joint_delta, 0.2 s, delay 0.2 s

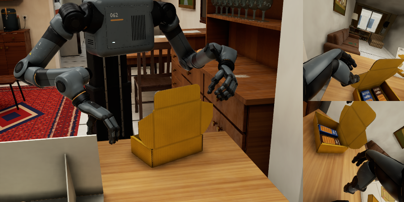R joints -23 41 -3 131 46 -58 -23, 425 -288 124, 12 -5 -99, 76 64 6, 74, tips 16 1 124, 28 91 124, 6 92 124, -17 92 121. L joints -5 34 -7 125 60 -54 37, 513 145 231, 0 -79 -62, -100 2 -2, 25, tips 17 -26 124, 25 -68 124, 6 -68 125, -15 -68 121. Torso joints 763. Base. Camera 1414 -721 589, -80 52 -30, 55 84 -3

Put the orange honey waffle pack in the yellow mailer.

R468465574476455502601501t500500500i501500500m500501501r500500500 L500500500500500500500501t500500500i500499501r499499500 B500500500
